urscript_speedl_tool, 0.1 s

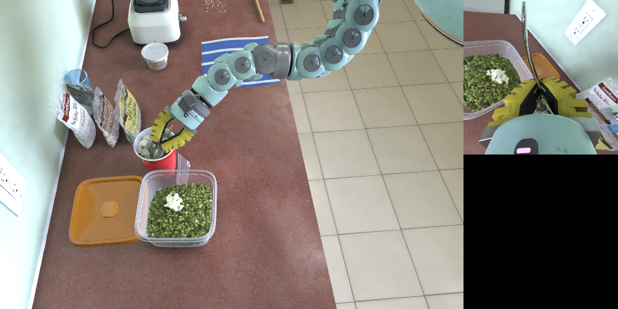R -161 642 469, -69 47 -55, -72 -53 45, 0. Camera 802, -1 83 56, 100 2 0

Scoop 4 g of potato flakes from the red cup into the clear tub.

speedl(in_tool([-0.036, 0.005, 0.025, 0.00, 0.00, 0.00]), a=5)
rq_move(255)
